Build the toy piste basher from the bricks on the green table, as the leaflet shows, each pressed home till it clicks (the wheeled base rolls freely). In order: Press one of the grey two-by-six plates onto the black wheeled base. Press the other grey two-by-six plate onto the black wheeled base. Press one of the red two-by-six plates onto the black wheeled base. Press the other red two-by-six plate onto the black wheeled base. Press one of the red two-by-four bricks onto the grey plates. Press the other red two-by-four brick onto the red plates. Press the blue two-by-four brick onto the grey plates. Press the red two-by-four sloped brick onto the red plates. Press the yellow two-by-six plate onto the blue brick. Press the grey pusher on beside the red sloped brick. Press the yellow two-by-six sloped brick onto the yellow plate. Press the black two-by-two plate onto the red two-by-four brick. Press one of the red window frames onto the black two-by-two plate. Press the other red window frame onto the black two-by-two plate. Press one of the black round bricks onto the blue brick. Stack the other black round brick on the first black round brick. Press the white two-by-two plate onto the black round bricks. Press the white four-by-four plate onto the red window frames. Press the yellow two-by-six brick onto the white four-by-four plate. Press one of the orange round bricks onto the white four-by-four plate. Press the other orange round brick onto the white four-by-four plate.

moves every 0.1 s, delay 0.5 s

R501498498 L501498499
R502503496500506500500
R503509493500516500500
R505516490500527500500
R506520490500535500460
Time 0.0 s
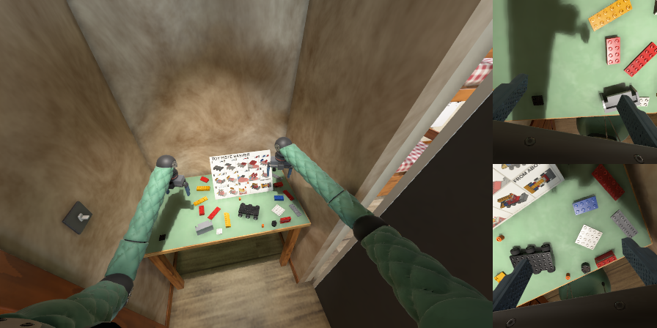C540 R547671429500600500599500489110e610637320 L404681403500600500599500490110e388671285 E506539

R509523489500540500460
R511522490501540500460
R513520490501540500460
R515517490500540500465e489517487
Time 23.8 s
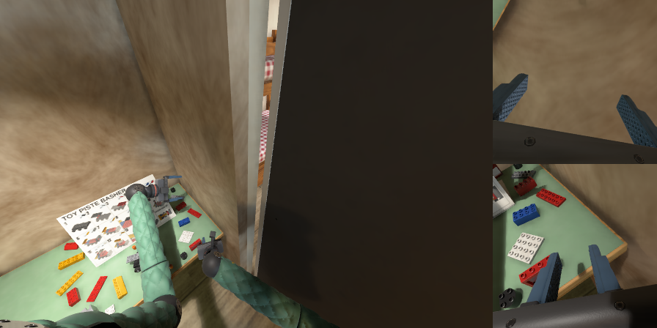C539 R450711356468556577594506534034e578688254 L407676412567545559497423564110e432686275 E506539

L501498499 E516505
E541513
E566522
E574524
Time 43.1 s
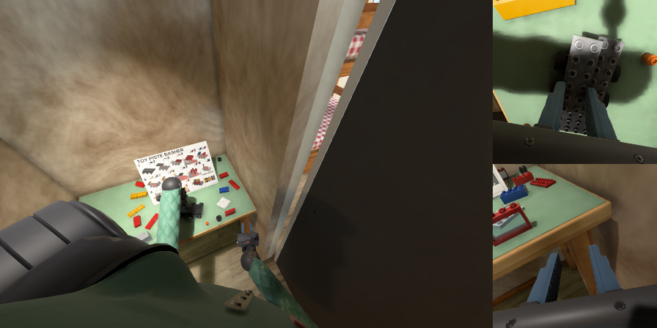C545 R500732356492533594600505506034e580688208 L411714370500600500496500600024e429688249 E525545

L499501500e495499503
L500501500
L500500499
L501500499
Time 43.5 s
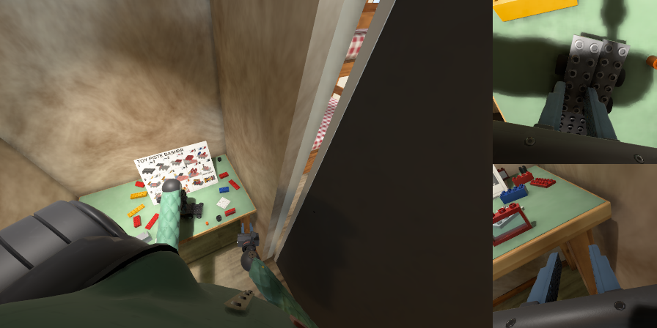C545 R500732356492533594600505506034e580688208 L410717369500600500495500600024e429688248 E525545

hold
hold
hold
hold
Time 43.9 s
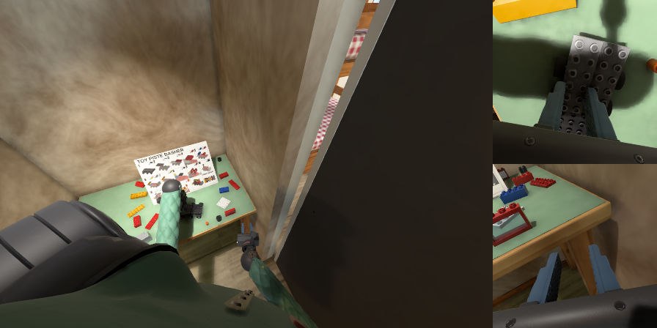C545 R500732357492533594600505506034e580688208 L410718370500600500495500600024e428688248 E525545

L500500499500500500510
L500500499500500500508
hold
hold
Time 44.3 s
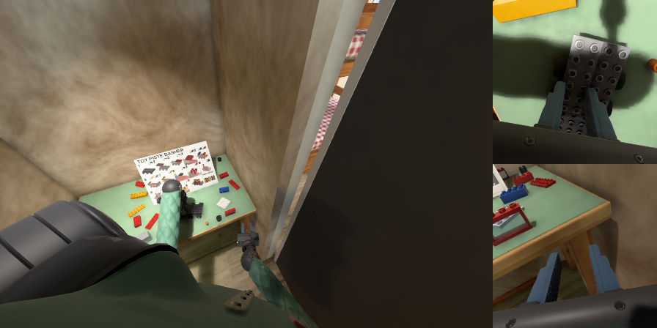C545 R500732357492533594600505506034e580688208 L410718370500600500495500600024e428688248 E525545

L501497499
L501493499
L501491499
hold
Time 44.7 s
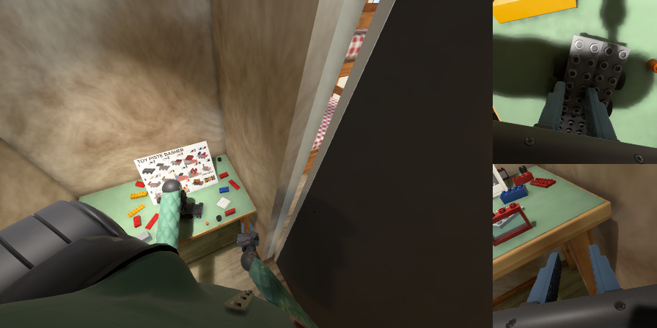C545 R500732357492533594600505506034e580688208 L409718370500600500495500600025e428688248 E525545

hold
L500498499500500500481
hold
hold
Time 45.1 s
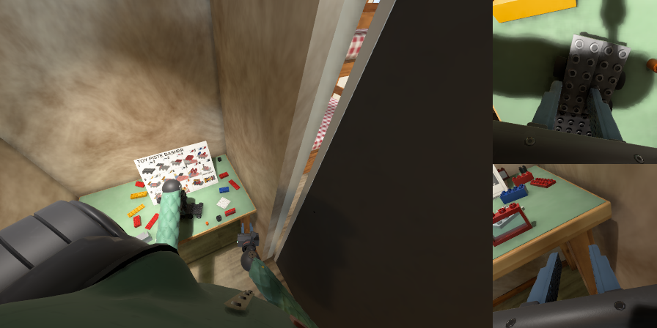C545 R500732356492533594600505506034e580688208 L410717370500600500495500600032e428688248 E525545

hold
L501499499
L501504499
L501509499
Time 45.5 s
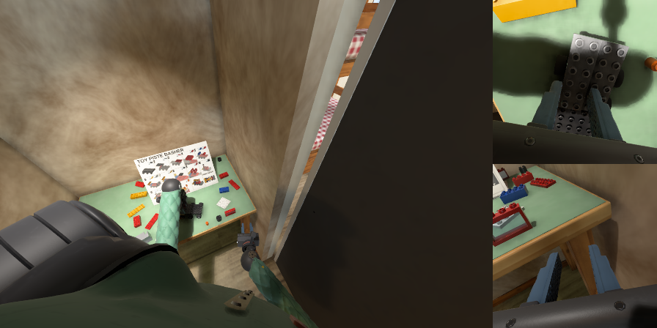C545 R500732356492533594600505506034e580688208 L410717370500600500495500600022e428688248 E525545

L500512498
L500514498
R500499500 L500514498
hold
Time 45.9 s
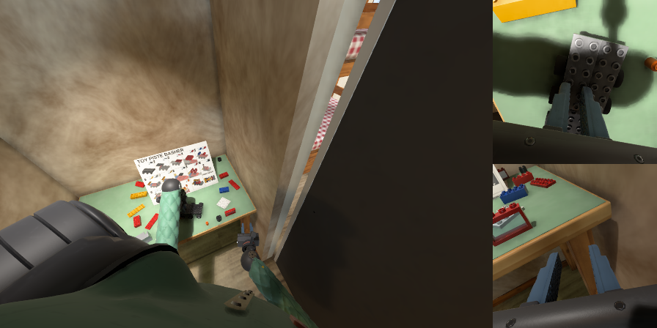C545 R500732356492533594600505506034e580688208 L410717370500600500495500600013e428688248 E525545

L500507499
L500501499
L500499498
hold
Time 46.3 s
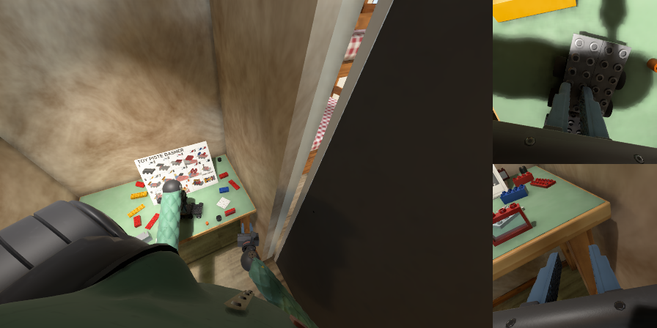C545 R500732357492533594600505506034e579688209 L409719371500600500495500600013e428688249 E525545

hold
hold
hold
L500499499
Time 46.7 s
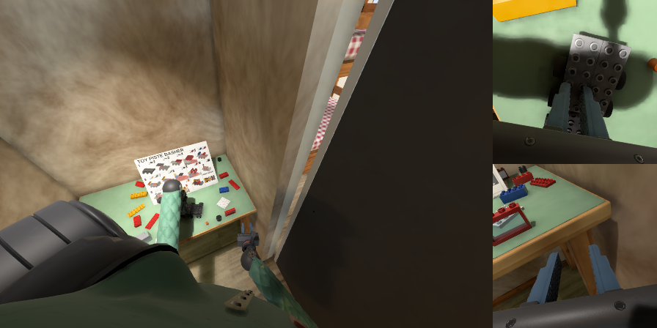C545 R500732357492533594600505506034e580688208 L410719370500600500495500600013e429688248 E525545

hold
hold
hold
hold
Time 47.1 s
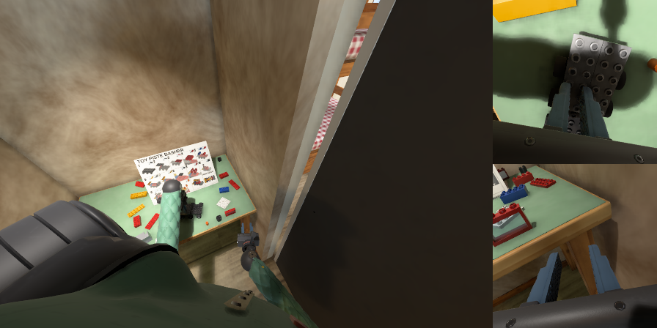C545 R500732357492533594600505506034e580688208 L410719370500600500495500600013e429688248 E525545

L500495499
L499490498
L494478497499496499500
L487470495498491498500
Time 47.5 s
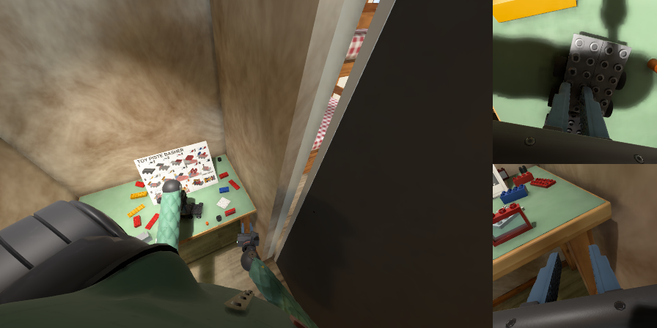C545 R500732357492533594600505506034e580688208 L410719370500600500495500600013e429688248 E525545

L478478492496484497500e504502515
L471491489493477496500e504502516
L464500486492471496528e472496505
L454502481492467498500e439488490
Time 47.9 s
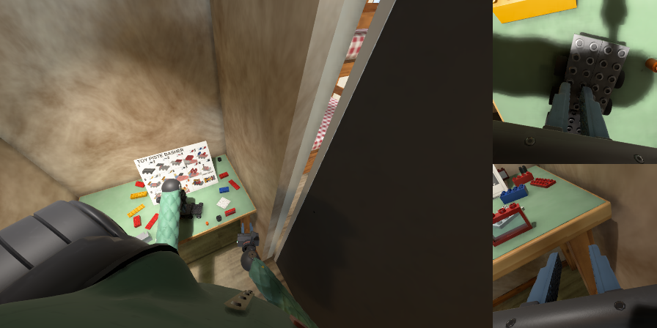C545 R500732356492533594600505506034e580688208 L409716369500600500495500600013e429688248 E525545

L444503477493465500500e430483480
L440503477497462503500e438480475
L446503481501462507500e467487478
L457505488504464509500e502499488
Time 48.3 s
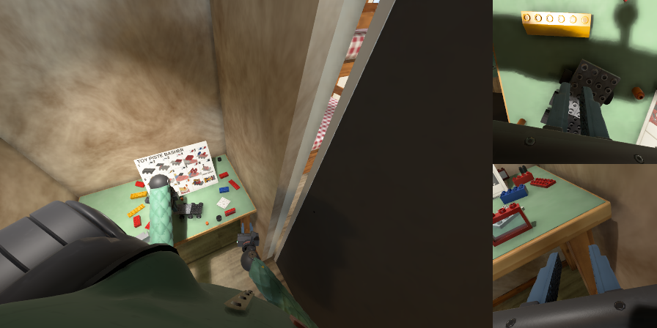C545 R500732356492533594600505506034e580688208 L399709366506600493469508595013e430688253 E525545

L469509494506469508500e521507496
L480516497505477507500e522507498
L488518498504487504500
L494512499502494502500
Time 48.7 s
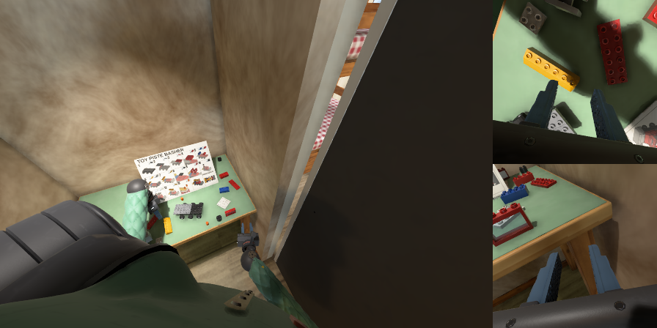C545 R501732357492533594600505506034e582688208 L375712357508599491421512560041e404681243 E525545

hold
hold
hold
hold
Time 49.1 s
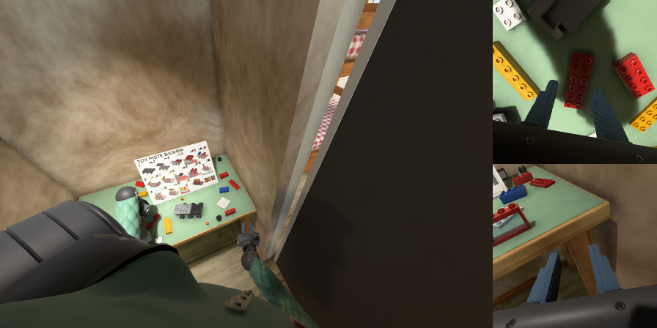C545 R500732357492533594600506506034e581687208 L364717355501600499405501531041e409683242 E525545

hold
L501498499
L501498499
hold
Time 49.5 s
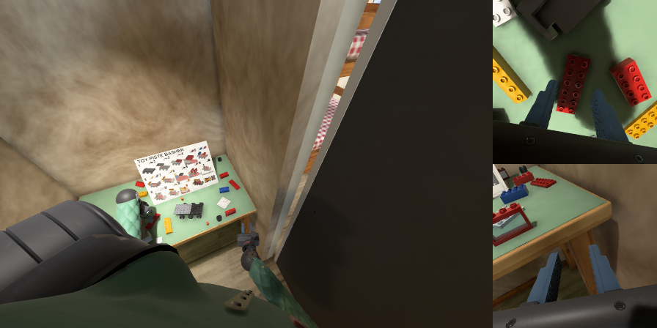C545 R500732357492533594600505506034e581688208 L364719355500600500404500529041e412683241 E525545

hold
L500510497
L500521496
L501521497
L501512498
L500505499
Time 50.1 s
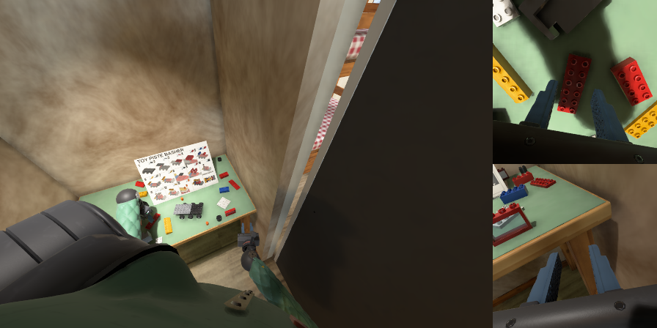C545 R500732357492533594600505506034e581688208 L364719355500600500404500529041e412684241 E525545

L500501499500500500460
L500499499500500500460
L500499499500500501460
L500498499500500501460
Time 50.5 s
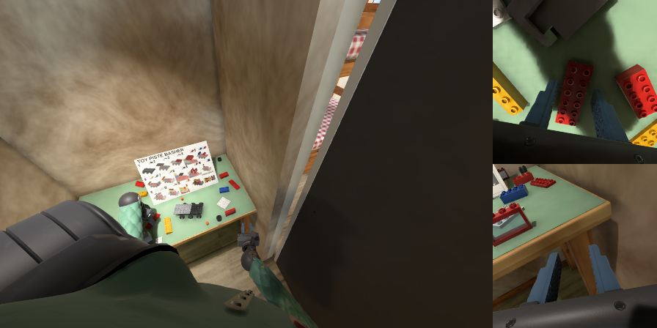C545 R500732357492533594600505506034e581688208 L364726355500600500404500529041e414684240 E525545

hold
hold
hold
hold
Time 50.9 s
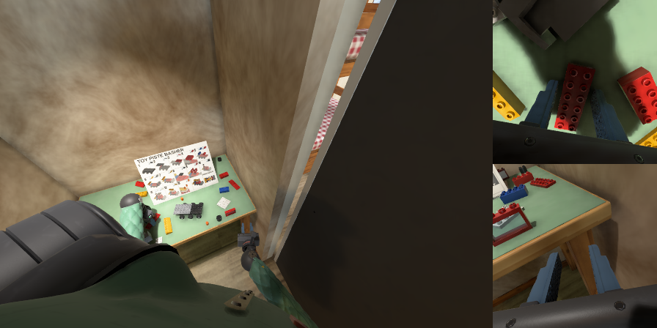C545 R500732357492533594600505506034e581688208 L364727355500600500404500529029e414684240 E525545

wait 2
L501496499
L505482501501501500500e495499501
L512468503501504500500e493498502
L527464509500514500500e488497503
L542469514499524499500e484496505
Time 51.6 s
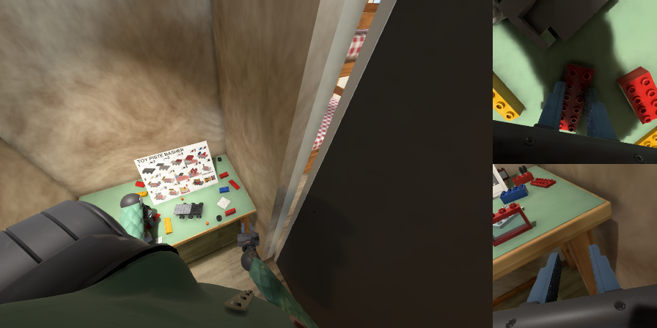C545 R500732357492533594600505506034e581688208 L364727355500600500404500529024e414684240 E525545

L552478518499530499500e483496507
L557485521500532499500e484496510
L558491520500531499500e486497513
L558492521500530499500e486497517
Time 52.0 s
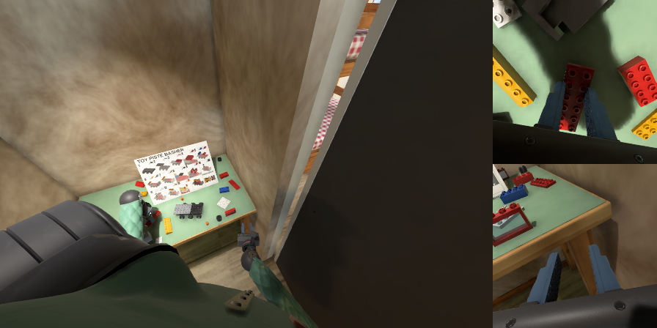C545 R500732357492533594600505506034e581688208 L369717357499600500407499537024e412683240 E525545

L559494521500531499500e486498522
L558495521501531499500e486497525
L555498519501532499500
L549501517500531499500
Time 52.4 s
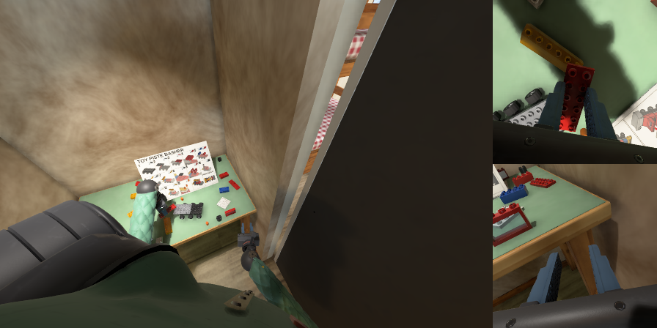C545 R500732357492533594600505506034e581688208 L391711365499600500432500573024e405682243 E525545

L537510513500524500500
L524515508500515500500
L512512503500507499500
hold
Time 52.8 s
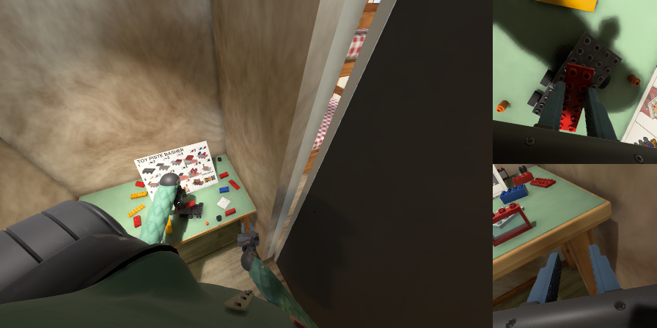C545 R500732357492533594600505506034e581688208 L412709373500600500465500594024e400681250 E525545

hold
hold
hold
hold
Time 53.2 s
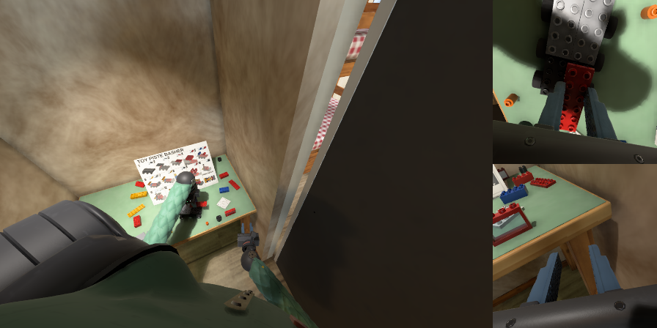C545 R500732356492533594600505506034e580687207 L426714378499600499495501600024e396679257 E525545

L500499499
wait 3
L499503499
L499508499
L499508499
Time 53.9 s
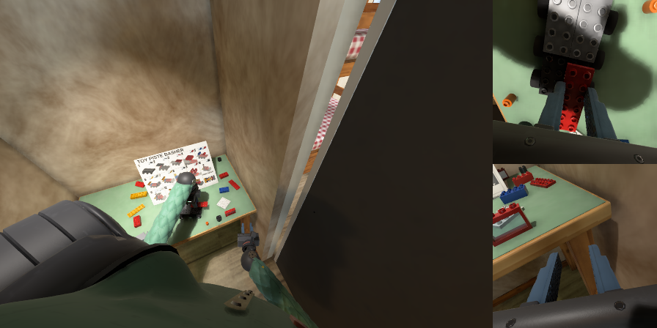C545 R500732356492533594600505506034e580687207 L426715378500600500495500600024e396679258 E525545

L500504499501499501500
L500502498
L500501498
L500500499
L500500500
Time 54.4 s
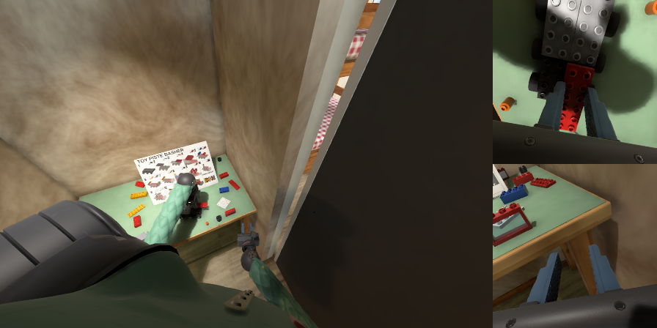C545 R500732356492533594600505506034e580687207 L425718378500600499495501600024e397680257 E525545

L500501501
L500502501
L500506500e497500502
L500511499
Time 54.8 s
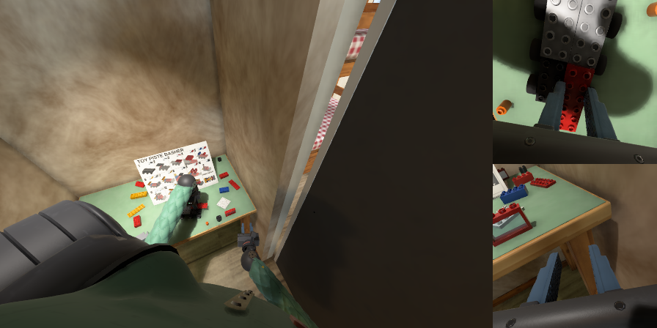C545 R500732356492533594600505506034e580688208 L425718378499600500494500600024e397680257 E525545

L500513499
L501512499
L500512499
L500511499
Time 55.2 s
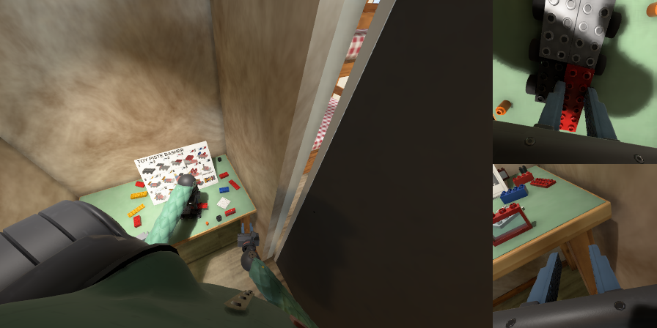C545 R500732357492533594600505506034e580688208 L425719379499600500494500600024e396680258 E525545

L500506499
L500500499
L500499499
hold
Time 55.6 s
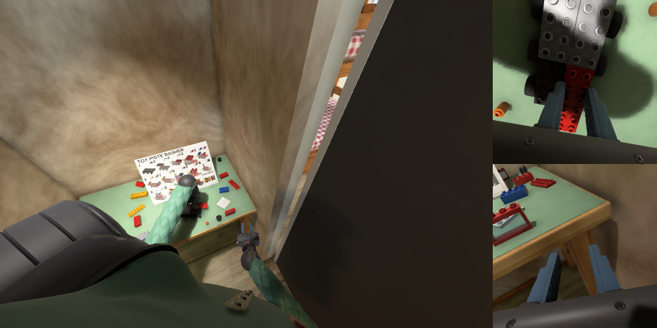C545 R500732357492533594600505506034e580688209 L425720380499600500494500600025e396680259 E525545

hold
hold
hold
hold
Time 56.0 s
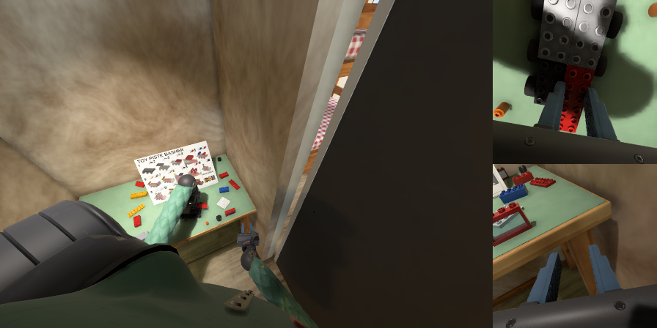C545 R500732357492533594600505506034e580688208 L425719379499600500494500600024e396679258 E525545

hold
L501499499500501500510
hold
L500499499500500500500
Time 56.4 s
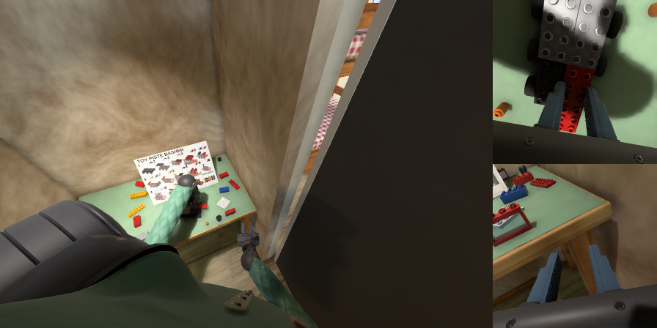C545 R500732356492533594600505506034e581688208 L425720379499600500494500600024e396679257 E525545

hold
hold
L501494499
L501488499
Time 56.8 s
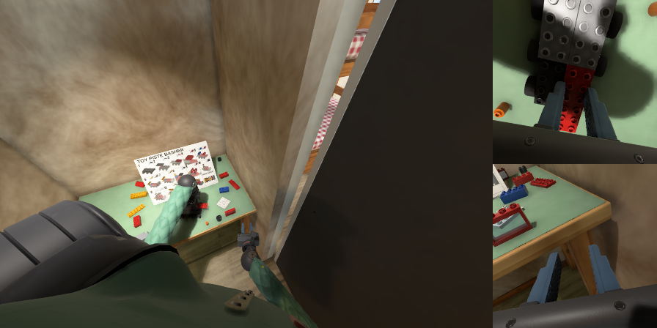C545 R500732356492533594600505506034e581687208 L425719379499600500495500600027e396679257 E525545

L505478503500501500500
L510469508500503500500
L523472521500510500500e498497536
L535484533500518500507e498495550
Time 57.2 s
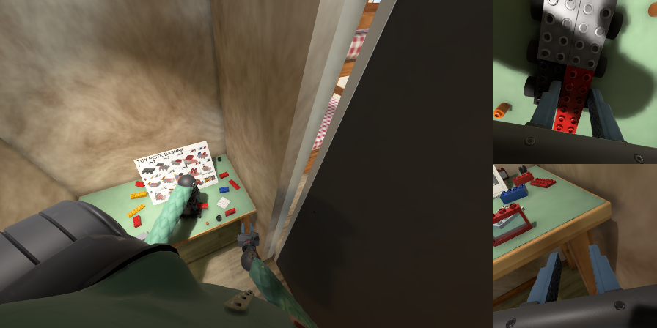C545 R500732356492533594600505506034e581687207 L425720378499600500495500600034e396679257 E525545

L542493541500522500500e502495557
L545498543500523500500
L545501542500522500500
L545502542500522499500
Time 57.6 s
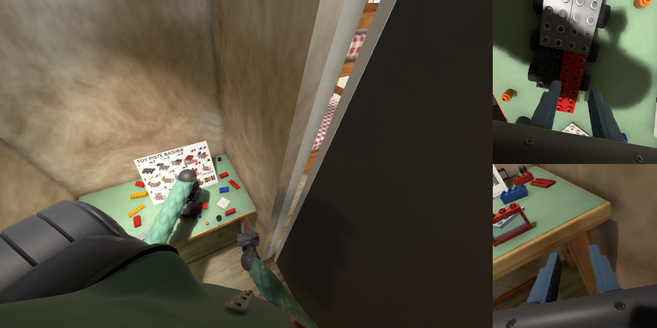C545 R500732356492533594600505506034e581688208 L428710381500600500498500600034e396679261 E525545

L545502542500522499500
L544504542501522499500
L543507541501522499500
L540510537501523500500
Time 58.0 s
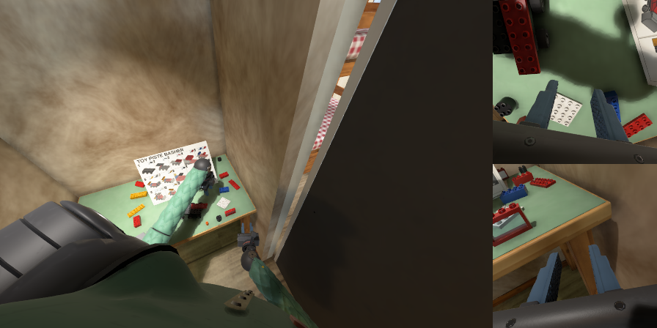C545 R500732356492533594600505506034e581687207 L448709400499600500533501594041e398677287 E525545

L531514529501518500500e518489536
L521518519501512499500
L511514509500506499500
hold
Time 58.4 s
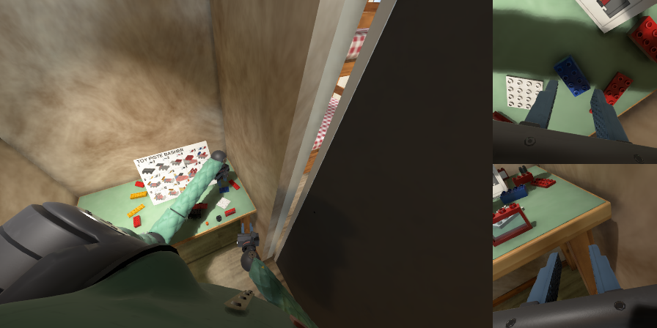C545 R500732356492533594600505506034e580687207 L466712418500600499561501579041e407673308 E525545

L501499499
hold
L500500499
L501509499
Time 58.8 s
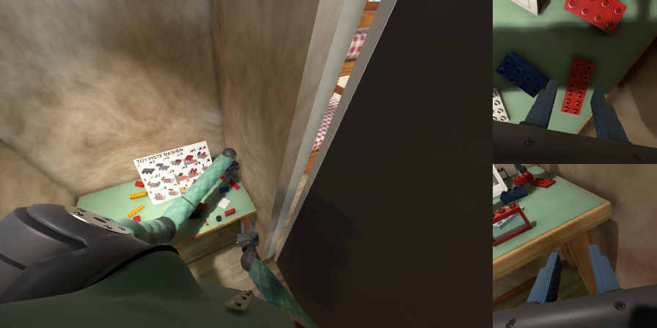C546 R500732355492533594600505506034e580687206 L475718427500600499575501566041e412670318 E525545

L501519499501499500500
L501520499
L500513499
L499506499
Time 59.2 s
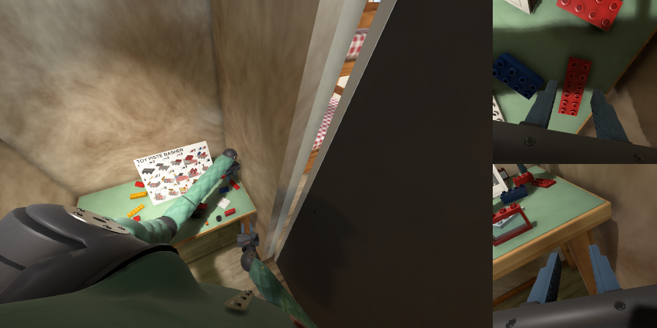C545 R500732356492533594600505506034e580687206 L475719428500600500575500566041e413670318 E525545

L500502499500500500460
L500499499500500500460
L500498499500500500460
L500498499500500500475
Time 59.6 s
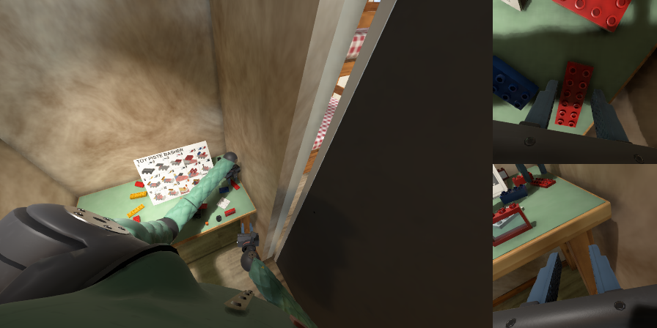C546 R500732356492533594600505506034e580687206 L476726428500600500575500567041e414671317 E525545

hold
hold
hold
hold
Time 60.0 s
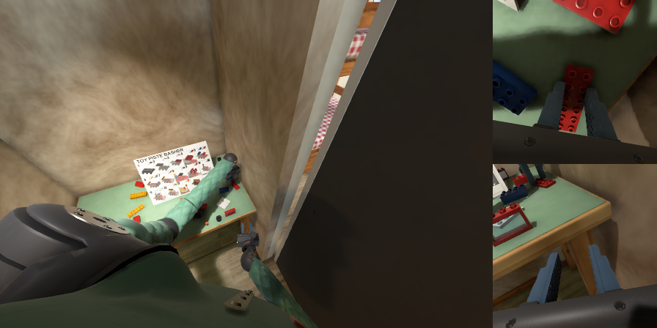C546 R500732356492533594600505506034e580687206 L475727427500600500575500567025e414671317 E525545

L500497498
L498486496
L494471492500499500500
L485465481500493500500
L475467469500486500500
L467477459500482500500
L463484456500481500500e477508459
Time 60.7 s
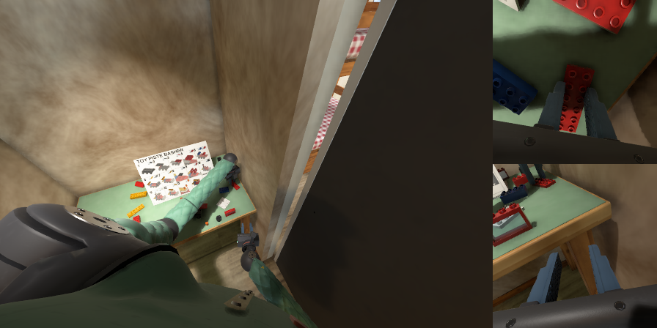C546 R500732356492533594600505506034e580687206 L475726427500600500575500567024e413671316 E525545

L463491454499481500500e478507456
L462493454499481501500
L462495453499481501500
L462496454500481500500
